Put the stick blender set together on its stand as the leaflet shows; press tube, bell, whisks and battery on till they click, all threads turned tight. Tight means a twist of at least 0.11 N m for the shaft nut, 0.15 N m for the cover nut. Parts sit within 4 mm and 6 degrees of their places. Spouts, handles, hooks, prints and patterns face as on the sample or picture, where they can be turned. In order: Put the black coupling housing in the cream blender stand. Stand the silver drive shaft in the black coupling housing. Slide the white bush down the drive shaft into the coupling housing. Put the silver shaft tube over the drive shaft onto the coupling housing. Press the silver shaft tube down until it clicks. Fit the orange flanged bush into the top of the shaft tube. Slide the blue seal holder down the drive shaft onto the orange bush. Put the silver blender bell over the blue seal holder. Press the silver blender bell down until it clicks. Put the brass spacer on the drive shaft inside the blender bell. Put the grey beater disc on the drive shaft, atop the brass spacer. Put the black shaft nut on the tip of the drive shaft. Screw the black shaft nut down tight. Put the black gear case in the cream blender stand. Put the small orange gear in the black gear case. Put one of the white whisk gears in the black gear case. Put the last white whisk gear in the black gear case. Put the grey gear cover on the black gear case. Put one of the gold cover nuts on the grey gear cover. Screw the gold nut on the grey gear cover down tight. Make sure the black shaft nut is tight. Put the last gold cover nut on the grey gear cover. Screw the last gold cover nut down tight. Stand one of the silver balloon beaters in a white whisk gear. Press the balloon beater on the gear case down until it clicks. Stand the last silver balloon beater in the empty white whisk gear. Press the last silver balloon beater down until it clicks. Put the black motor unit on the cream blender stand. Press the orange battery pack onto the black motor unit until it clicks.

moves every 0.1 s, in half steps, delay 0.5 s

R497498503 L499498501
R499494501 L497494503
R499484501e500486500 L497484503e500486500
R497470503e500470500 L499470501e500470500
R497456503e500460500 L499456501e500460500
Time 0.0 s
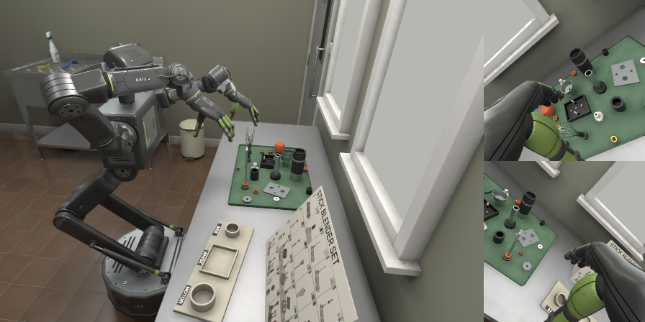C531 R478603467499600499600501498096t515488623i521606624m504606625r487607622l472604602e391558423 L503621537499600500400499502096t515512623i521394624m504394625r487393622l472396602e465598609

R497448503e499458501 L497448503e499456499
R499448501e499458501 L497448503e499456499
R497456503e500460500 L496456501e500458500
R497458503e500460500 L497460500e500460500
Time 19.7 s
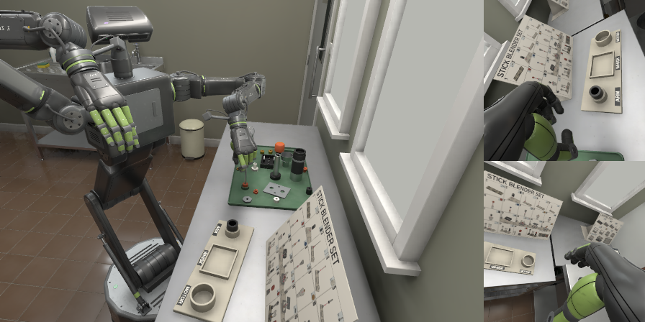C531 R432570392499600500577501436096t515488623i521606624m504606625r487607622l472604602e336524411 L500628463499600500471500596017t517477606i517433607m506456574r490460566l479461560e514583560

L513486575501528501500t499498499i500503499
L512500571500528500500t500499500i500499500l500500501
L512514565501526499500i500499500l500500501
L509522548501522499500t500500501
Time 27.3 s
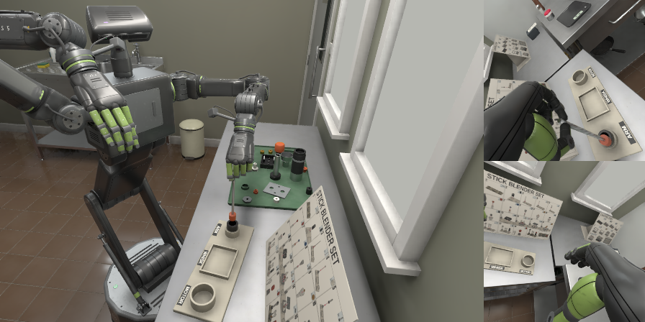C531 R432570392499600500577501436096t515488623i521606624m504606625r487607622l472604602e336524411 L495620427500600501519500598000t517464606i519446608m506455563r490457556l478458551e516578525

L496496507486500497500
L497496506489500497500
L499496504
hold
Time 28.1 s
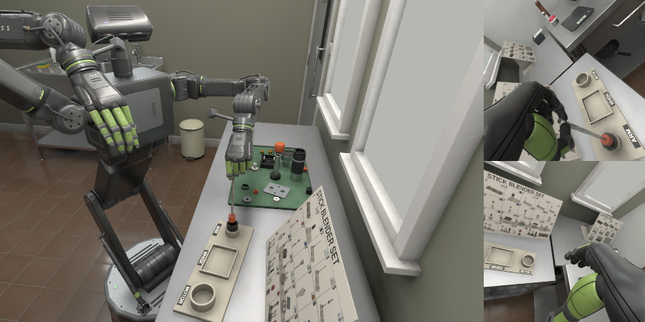C531 R432570392499600500577501436096t515488623i521606624m504606625r487607622l472604602e336524411 L495619428501600493519506598000t517465606i519446608m506455563r490457556l478458551e517579528

L499498501493500499500
hold
hold
hold
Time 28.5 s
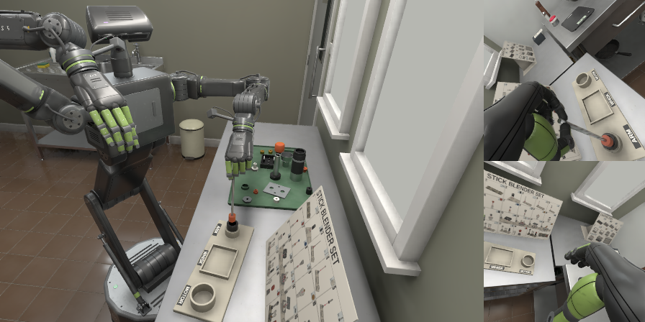C531 R432570392499600500577501436096t515488623i521606624m504606625r487607622l472604602e336524411 L495620428501600494519506598000t517465606i519446608m506455563r490457556l478458551e517579528

L500500503
L500502503
L500504503501500499500
L500504503
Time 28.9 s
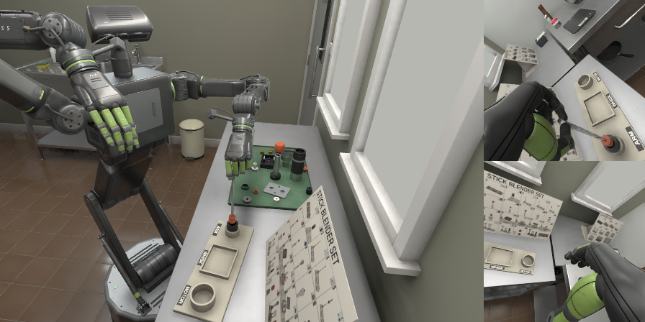C531 R432570392499600500577501436096t515488623i521606624m504606625r487607622l472604602e336524411 L495620428502600491519509598000t517465606i519446608m506455563r490457556l478458551e517580529

L500504503
L499506501
L497508503
L497508503
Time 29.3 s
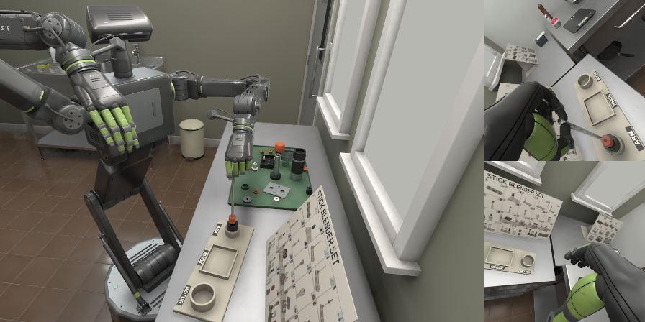C531 R432570392499600500577501436096t515488623i521606624m504606625r487607622l472604602e336524411 L495621428502600491519508598000t517465606i519446608m506455563r490457556l478458551e517580529

L500504503
hold
hold
hold
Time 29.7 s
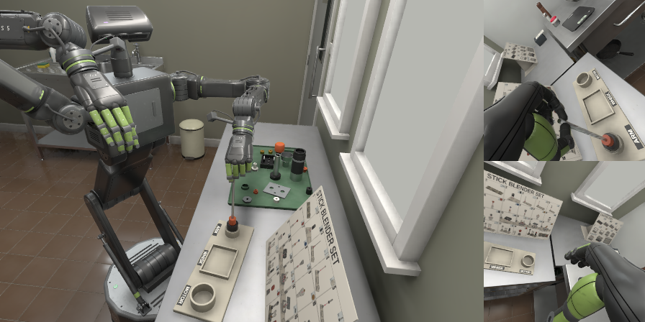C531 R432570392499600500577501436096t515488623i521606624m504606625r487607622l472604602e336524411 L495622428502600491519508598000t517465606i519446608m506455563r490457556l478458551e517581529

L500508503
L500522503e500502503
L500528503e501510501
L500526503e500514500
L500520503
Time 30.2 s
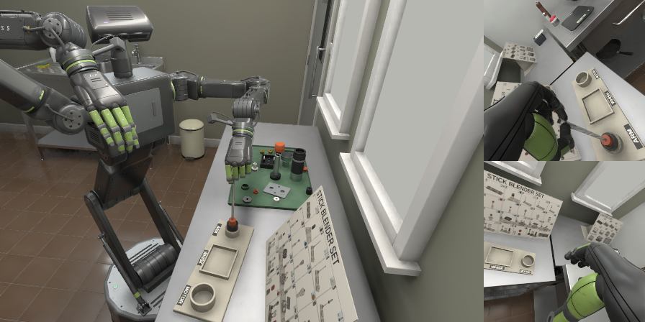C531 R432570392499600500577501436096t515488623i521606624m504606625r487607622l472604602e336524411 L495623428502600491519508598000t517465606i519446608m506455563r490457556l478458551e517582529

L500514503
L497506503
hold
hold
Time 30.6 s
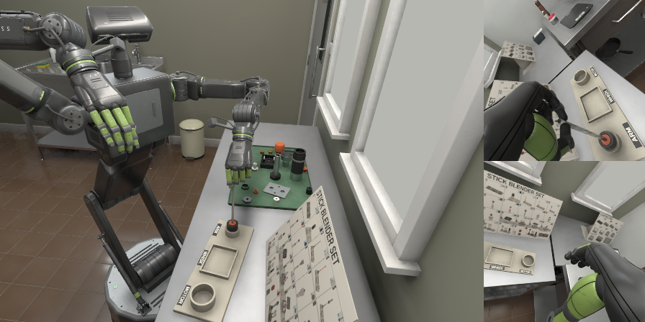C531 R432570392499600500577501436096t515488623i521606624m504606625r487607622l472604602e336524411 L495628428502600491519508598000t517465606i519446608m506455563r490457556l478458551e517584529

hold
Lt501497499i500503498
L500498503t500500501i500501500
Lt500502500i500498500
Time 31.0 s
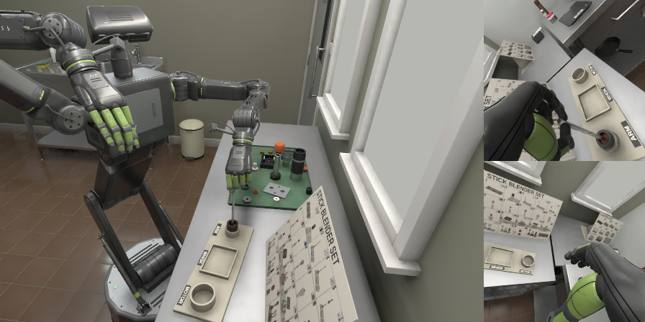C531 R432570392499600500577501436096t515488623i521606624m504606625r487607622l472604602e336524411 L495631428502600491519508598000t517465606i519446608m506455563r490457556l478458551e517585530

L500494503t500505500i500495500
L499476501t500510500i499488499m500501503r500501502l500501501
L499456501t500508501m500500506r500503503l501503503
L499452501t500502500m500500506r500501505l501502505
L499460501m500500506r500501503
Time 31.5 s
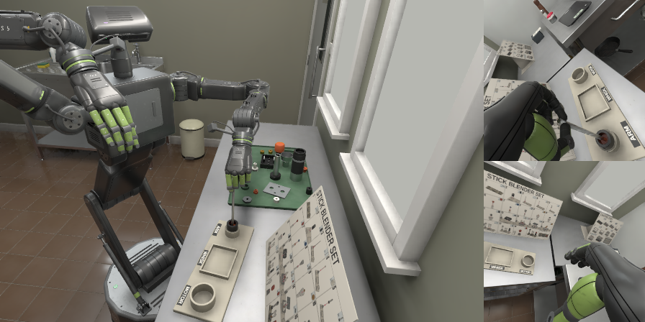C531 R432570392499600500577501436096t515488623i521606624m504606625r487607622l472604602e336524411 L495631428502600491519508598000t517465607i519446608m506455563r490457556l478458551e517585530

L499476501i499500500m500501505r500500502l500500502
Lm500501504r500499504l500500503
Lm500500503r500500504
Ll500500503
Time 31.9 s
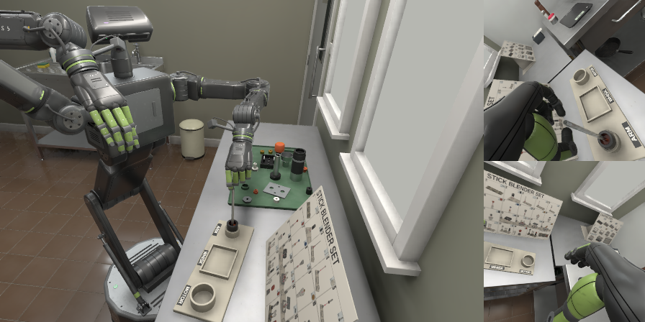C531 R432570392499600500577501436096t515488623i521606624m504606625r487607622l472604602e336524411 L495625428502600491519508598013t517474607i518435607m506456567r490459558l478460553e517582529

Li500500501
Lt500503504i499496506r500501501
Lt501513513i498485515
Lt501526517i497470516r500501501
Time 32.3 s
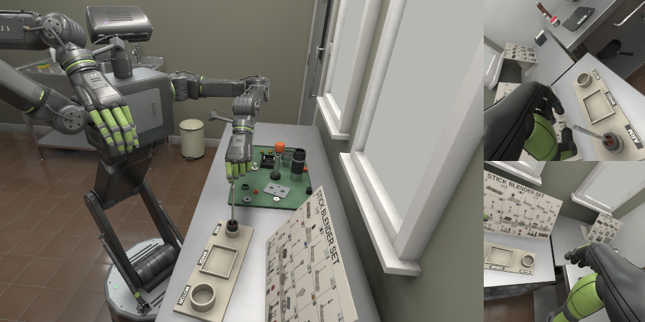C531 R432570392499600500577501436096t515488623i521606624m504606625r487607622l472604602e336524411 L495621428502600491519508598011t517472606i517434607m506457573r490459563l478461557e517580529

Lt499533513i499467509r500500501
Lt499527504
Lt497514499i501491498l501500501
Lt498506498
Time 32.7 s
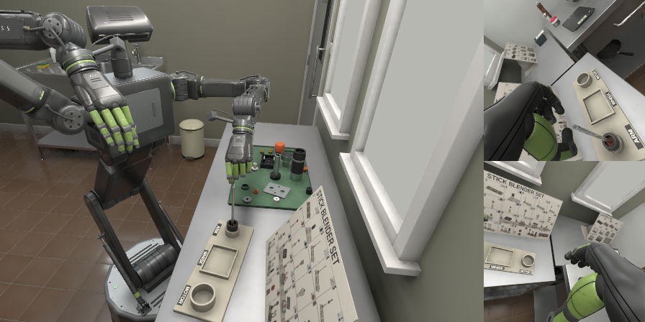C531 R432570392499600500577501436096t515488623i521606624m504606625r487607622l472604602e336524411 L495621428502600491519508598019t518476612i516428615m506456574r490460565l478461559e517581529

Li500499500
hold
hold
L510486513500494500500t500485502i500513502
